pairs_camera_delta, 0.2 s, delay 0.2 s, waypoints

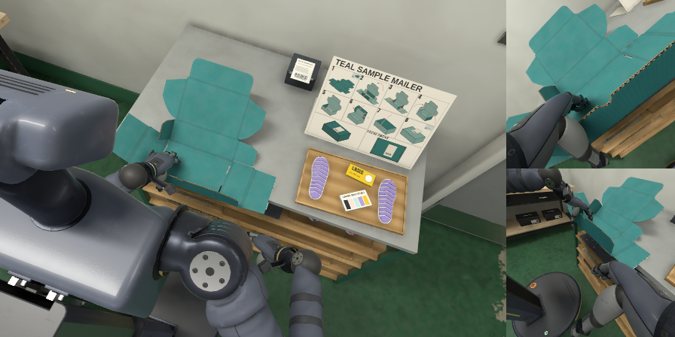R -16 267 949, -50 62 61, -33 -79 53, 96, tips 15 -12 123, 21 106 124, 4 106 125, -13 107 122, -28 104 102. L -288 24 1113, -8 41 91, -41 82 -41, 96, tips 16 8 123, 21 -106 124, 4 -108 125, -13 -107 121, -28 -104 102. Base. Camera 1856, 10 -46 -88

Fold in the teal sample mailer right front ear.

R: position x=+0 y=-1 z=+1 rotation rx=+0.3 ry=+0.0 rz=+0.0 grip=-50 thumb thumb_x=+56 thumb_y=+103 thumb_z=-41 index index_x=+5 index_y=+35 index_z=-24 middle middle_x=+1 middle_y=+44 middle_z=-20 ring ring_x=-4 ring_y=+34 ring_z=-20 little little_x=-8 little_y=+12 little_z=-10 | L: position x=-3 y=+4 z=+8 rotation rx=-2.5 ry=-0.9 rz=+0.4 thumb thumb_x=+0 thumb_y=+0 thumb_z=+1 index index_x=+0 index_y=+0 index_z=+1 middle middle_x=+1 middle_y=+3 middle_z=+1 ring ring_x=+0 ring_y=-1 ring_z=+0 little little_x=+0 little_y=-1 little_z=-1 | base forward=+0 left=+0 turn_left=+0.0
